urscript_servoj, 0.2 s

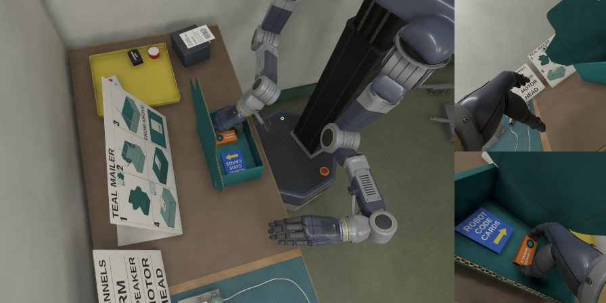R joints -1 14 -47 95 -23 -89 63, 435 -18 27, 0 0 -100, 96 -29 0, 69, tips 15 6 124, 24 90 125, 7 90 125, -10 43 56, -22 42 50. L joints 15 22 47 87 62 -97 -80, 486 356 140, 55 -34 -76, -66 39 -65, 96, tips 15 12 123, 21 -106 124, 4 -106 125, -13 -107 122, -28 -104 102. Torso joints 594. Base. Camera 781 410 1058, -28 -33 -90, -84 54 6
servoj([-0.0255, 0.2514, -0.8246, 1.6617, -0.4001, -1.5489, 1.1042]) # right
rq_move(71) # right
set_thumb([0.015, 0.006, 0.124]) # right
set_index([0.024, 0.090, 0.125]) # right
set_middle([0.007, 0.090, 0.125]) # right
set_ring([-0.010, 0.043, 0.056]) # right
set_little([-0.022, 0.042, 0.050]) # right
servoj([0.2594, 0.3772, 0.8269, 1.5120, 1.0868, -1.6918, -1.3920]) # left
rq_move(0) # left
set_thumb([0.015, 0.012, 0.123]) # left
set_index([0.021, -0.106, 0.124]) # left
set_middle([0.004, -0.106, 0.125]) # left
set_ring([-0.013, -0.107, 0.122]) # left
set_little([-0.028, -0.104, 0.102]) # left
set_torso([0.594])
set_base([0.000, 0.000, 0.0000])

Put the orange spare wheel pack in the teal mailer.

servoj([-0.0241, 0.2444, -0.8248, 1.6493, -0.4052, -1.5319, 1.1101]) # right
rq_move(67) # right
set_thumb([0.015, 0.004, 0.124]) # right
set_index([0.024, 0.091, 0.125]) # right
set_middle([0.007, 0.091, 0.125]) # right
set_little([-0.021, 0.041, 0.051]) # right
servoj([0.2593, 0.3779, 0.8265, 1.5106, 1.0859, -1.6910, -1.3922]) # left
set_base([0.000, 0.000, -0.0002])
